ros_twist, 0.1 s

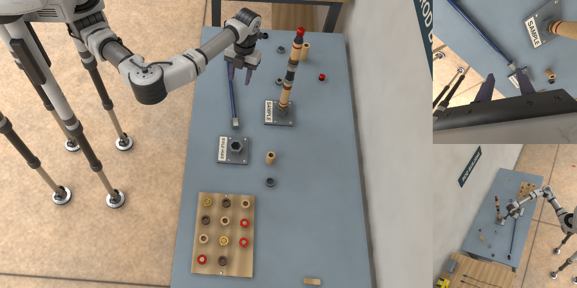R 722 -70 173, -6 -17 -98, 93 -38 1, 46. Base. Camera 663 -949 1267, -1 49 -87, 100 2 0

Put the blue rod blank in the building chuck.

twist: {linear: {x: -0.011, y: 0.000, z: -0.134}, angular: {x: -0.64, y: 0.12, z: 0.91}}
gripper: {position: 0.046}
cmd_vel: {linear: {x: 0.000, y: 0.000}, angular: {z: 0.00}}
